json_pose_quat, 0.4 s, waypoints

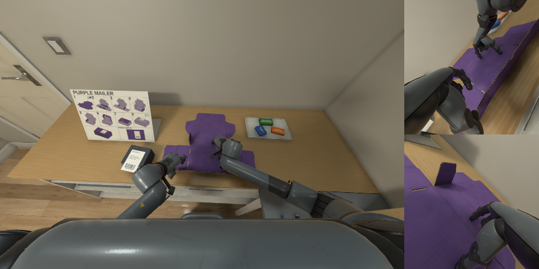R 500 -86 17, 1 2 -100, 98 22 1, 60, tips 16 -6 123, 28 96 125, 6 43 75, -13 40 67. L 362 120 82, 10 -3 -99, -89 45 -10, 28, tips 18 -16 107, 27 -77 109, 6 -44 75, -13 -40 67. Base. Head 0 55. Camera 117 1 711, 58 0 -82, 0 -100 0
{"right": {"position": [0.500, -0.086, 0.017], "rotation": [0.003, -0.624, -0.781, -0.011], "gripper": 0.060, "thumb": [0.016, -0.006, 0.123], "index": [0.028, 0.096, 0.125], "middle": [0.006, 0.043, 0.075], "ring": [-0.013, 0.040, 0.067]}, "left": {"position": [0.362, 0.120, 0.082], "rotation": [0.037, -0.525, 0.849, -0.038], "gripper": 0.028, "thumb": [0.018, -0.016, 0.107], "index": [0.027, -0.077, 0.109], "middle": [0.006, -0.044, 0.075], "ring": [-0.013, -0.040, 0.067]}, "base": [0.000, 0.000, 0.000], "head": [0.002, 0.959]}

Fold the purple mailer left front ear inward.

{"right": {"position": [0.495, -0.091, -0.005], "rotation": [0.005, -0.621, -0.783, 0.005], "gripper": 0.046, "thumb": [0.017, 0.016, 0.126], "index": [0.026, 0.073, 0.126]}, "left": {"position": [0.372, 0.119, 0.031], "rotation": [0.035, -0.525, 0.849, -0.036], "gripper": 0.027}, "base": [0.000, 0.000, -0.001]}
